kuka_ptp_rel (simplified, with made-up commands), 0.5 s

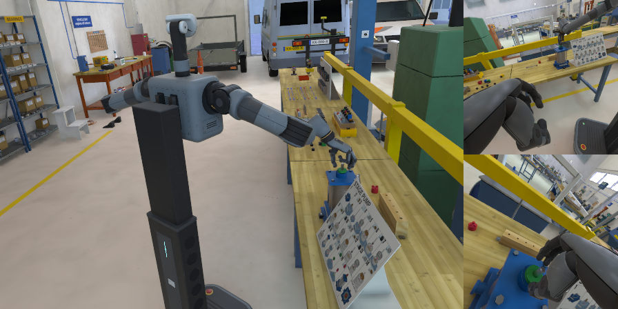R joints 1 74 -27 110 26 -81 108, 481 -503 275, 1 -4 -100, 34 -94 4, 44, tips 17 17 123, 26 77 124, 6 77 125, -13 40 67. L joints -33 68 33 119 118 -84 -33, 331 381 394, -33 -28 -90, -64 77 0, 10, tips 18 -28 108, 26 -65 109, 6 -44 74, -13 -40 67. Torso joints 914. Base. Camera -863 -1082 933, 68 63 -38, 66 -75 -7

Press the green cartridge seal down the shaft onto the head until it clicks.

R: PTP_REL {A1 -0.09, A2 0.28, A3 0.13, A4 0.26, A5 0.21, A6 -0.07, A7 0.08}
R: GRIP(24.7)
R: SET_thumb({thumb_x 0.0, thumb_y 11.6, thumb_z 0.0})
R: SET_index({index_x -1.0, index_y -11.3, index_z 0.0})
R: SET_middle({middle_x 0.0, middle_y -12.3, middle_z -0.1})
L: PTP_REL {A1 -0.04, A2 -0.02, A3 0.10, A4 0.02, A5 0.03, A6 -0.05, A7 0.01}
